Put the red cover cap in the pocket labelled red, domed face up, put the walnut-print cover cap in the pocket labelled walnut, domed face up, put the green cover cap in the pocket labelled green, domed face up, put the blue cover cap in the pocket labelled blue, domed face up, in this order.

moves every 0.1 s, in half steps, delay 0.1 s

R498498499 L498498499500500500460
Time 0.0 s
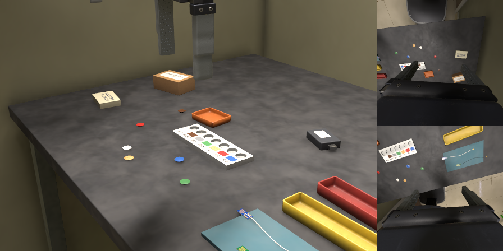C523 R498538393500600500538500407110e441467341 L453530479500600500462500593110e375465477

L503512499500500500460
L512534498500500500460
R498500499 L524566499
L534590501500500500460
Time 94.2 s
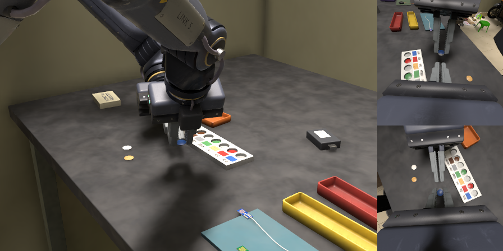C523 R495584435489587548597500522016e477493343 L493588442519550416403499477019e426503500

hold
hold
hold
hold
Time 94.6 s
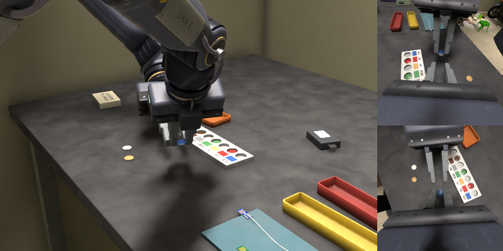C523 R495584435489587548597500522016e477493343 L493588442519550416403499477022e426503500

L500498494
L503494477
L504492467
L506494470
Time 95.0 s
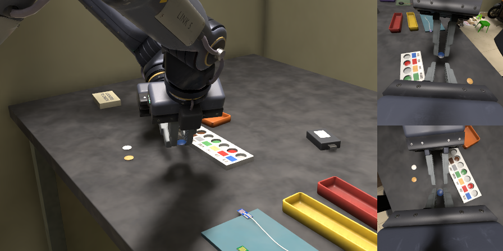C523 R495584435489587548597500522016e477493343 L494588438519550416403499477022e427503498

L504498478
L502498486
L499498493
hold
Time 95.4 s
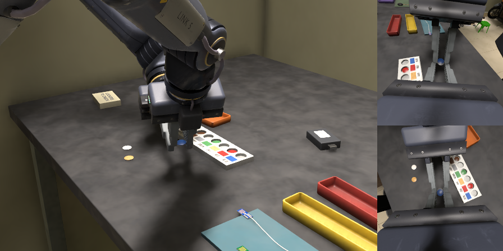C523 R495584435489587548597500522016e477493343 L494587435519550416403499477022e428503497

L498498499
hold
hold
hold
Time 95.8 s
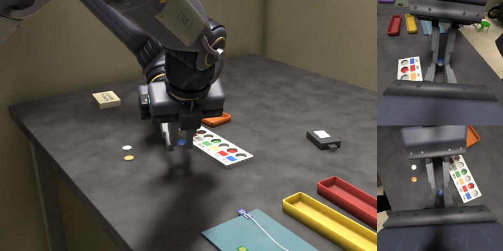C523 R495584435489587548597500522016e477493343 L494587435519550416403499477022e428503497

hold
L498498499500500500494
hold
hold
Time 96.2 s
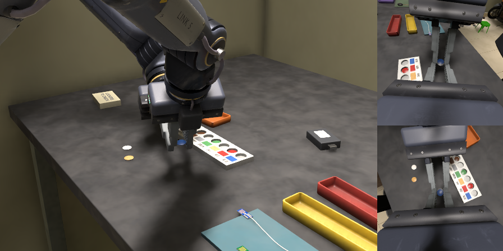C523 R495584435489587548597500522016e477493343 L494587435519550416403499477022e428503497

hold
hold
hold
L498500499500500500492
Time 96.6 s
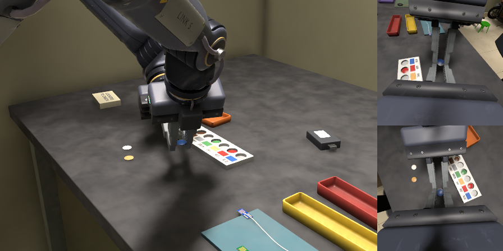C523 R495584435489587548597500522016e477493343 L494587435519550416403499477017e428503497

L498500499500500500492
L498498499501500498492
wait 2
L500500500500500500500
hold
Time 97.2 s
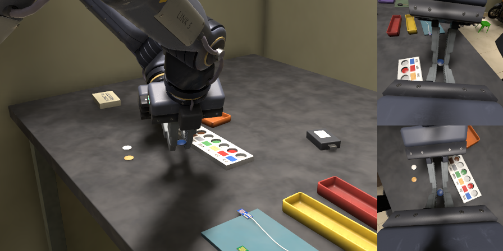C523 R495584435489587548597500522016e477493343 L494587435519550416403500477016e428503497

hold
hold
R498498499500500500510
R498498499500500500504
hold
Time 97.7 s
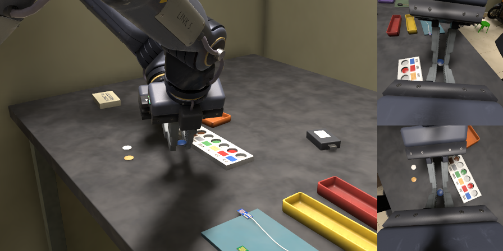C523 R495584435489587548597500522019e477493343 L495587435519550416403499477016e428503497

hold
R498500499 L496498499
hold
hold
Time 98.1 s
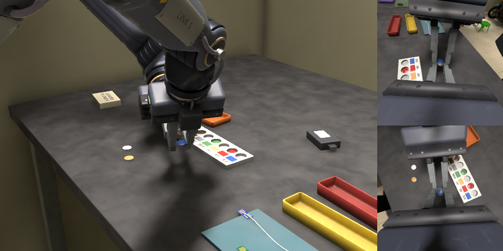C523 R495584435489587548597500522020e477493343 L494587435519550416403500477016e428503497

hold
hold
R497500501
hold
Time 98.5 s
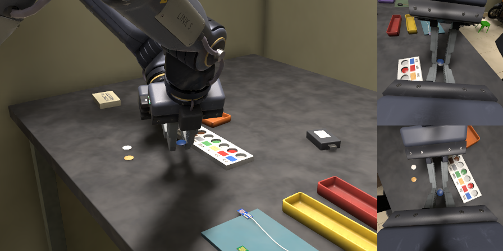C523 R495584435489587548597500522020e477493343 L494587435519550416403500477016e428503497

hold
R498498499500500500496
hold
R498498499500500500480
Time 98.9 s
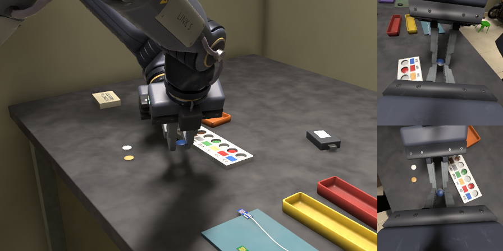C523 R495584435489587548597500522020e477493343 L494587435519550416403500477016e428503497

hold
hold
hold
hold
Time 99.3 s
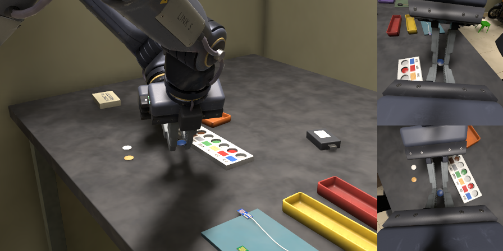C523 R495584435489587548598500522016e477493343 L494587435519550416403500477016e428503497

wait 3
R499498497 L499500504
R500496496 L498500506
R500496494
R499496491 L497502507
R500496489499508504500 L496502509
R502496490496516509500 L497504512
R502498490496522511500
